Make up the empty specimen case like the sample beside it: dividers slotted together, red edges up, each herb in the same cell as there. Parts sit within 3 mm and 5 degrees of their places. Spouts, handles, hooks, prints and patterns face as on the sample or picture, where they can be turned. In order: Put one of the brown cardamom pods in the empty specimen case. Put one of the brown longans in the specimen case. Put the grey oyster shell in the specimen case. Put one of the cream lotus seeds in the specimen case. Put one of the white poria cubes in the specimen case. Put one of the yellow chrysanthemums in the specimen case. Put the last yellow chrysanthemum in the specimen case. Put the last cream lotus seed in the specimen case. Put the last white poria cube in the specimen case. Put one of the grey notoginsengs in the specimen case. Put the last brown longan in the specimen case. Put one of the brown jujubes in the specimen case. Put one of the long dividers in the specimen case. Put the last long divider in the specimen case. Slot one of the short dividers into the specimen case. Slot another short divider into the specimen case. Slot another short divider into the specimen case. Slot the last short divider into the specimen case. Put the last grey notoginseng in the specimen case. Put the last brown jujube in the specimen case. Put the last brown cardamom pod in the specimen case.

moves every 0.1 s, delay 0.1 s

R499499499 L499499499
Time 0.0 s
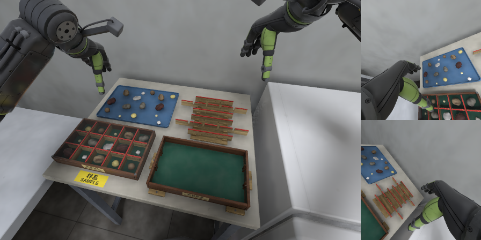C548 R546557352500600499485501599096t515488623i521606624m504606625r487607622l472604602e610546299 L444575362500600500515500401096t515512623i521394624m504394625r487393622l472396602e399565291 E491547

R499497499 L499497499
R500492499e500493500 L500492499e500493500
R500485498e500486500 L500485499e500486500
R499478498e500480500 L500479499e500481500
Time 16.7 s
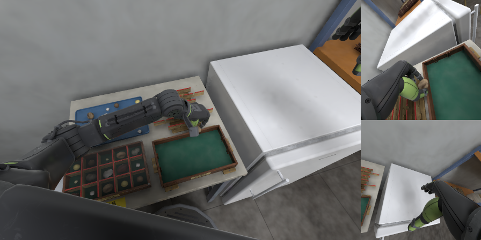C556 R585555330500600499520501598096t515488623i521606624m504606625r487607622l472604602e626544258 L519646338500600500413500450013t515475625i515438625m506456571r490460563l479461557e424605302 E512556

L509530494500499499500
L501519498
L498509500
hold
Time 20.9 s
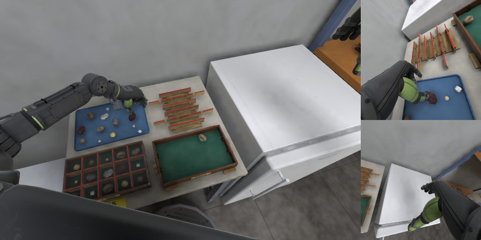C556 R585555330500600499520501598096t515488623i521606624m504606625r487607622l472604602e627544258 L452650368501600500422500438029t515483625i515423626m506456574r490460566l478461559e392589292 E512556

L452502520501498501500
L453503520501497501500
L461503516e504497507
L471501512500499500500
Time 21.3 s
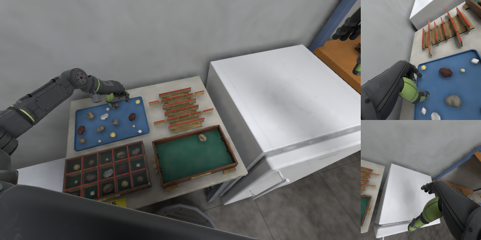C556 R585555330500600499520501598096t515488623i521606624m504606625r487607622l472604602e627544258 L431652377500600500424500435029t515483625i515423626m506456574r490460566l478461559e392587292 E512556

L484500506
hold
hold
hold
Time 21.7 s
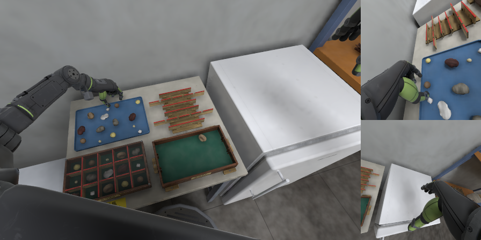C556 R585555330500600499520501598096t515488623i521606624m504606625r487607622l472604602e627544258 L426653379501600500424500435029t515483625i515423626m506456574r490460566l478461559e393587294 E512556

hold
hold
L501499499
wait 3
L501504499t500491500i500506500
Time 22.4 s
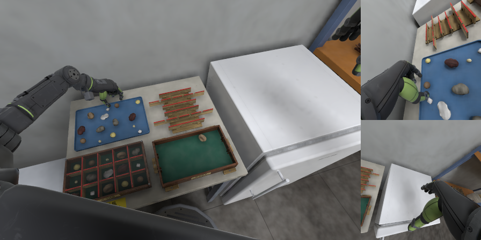C556 R585555330500600499520501598096t515488623i521606624m504606625r487607622l472604602e627544258 L426653379500600500424500435029t515483625i515423626m506456574r490460566l478461559e393587294 E512556

L501510499
L500513499t500492500i500506500
L500512500t500494499i500506499
L501508499t500494500i500506500
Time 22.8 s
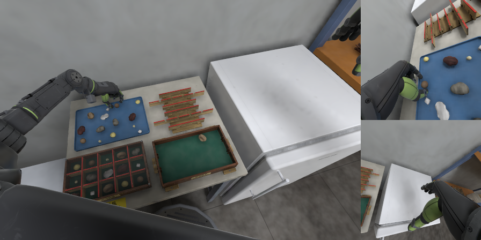C556 R585555330500600499520501598096t515488623i521606624m504606625r487607622l472604602e627544258 L426658379500600500424500435017t515474625i515429626m506456574r490460566l478461559e394588294 E512556

L500504499t500495500i500505500
L499501499t500496500i500504500
L500500499t500495500i500506500
Lt500499499i500501499
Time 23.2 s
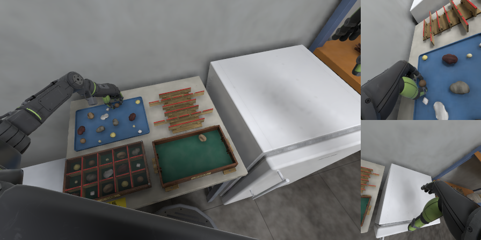C556 R585555330500600499520501598096t515488623i521606624m504606625r487607622l472604602e627544258 L426660379500600500424500435009t515469625i516435626m506456574r490460566l478461559e396590294 E512556

Lt500498499i500502499m500500499r500500499
Lm500500498l501500499
Lt500497499r500499498
Lm500500498l500500499
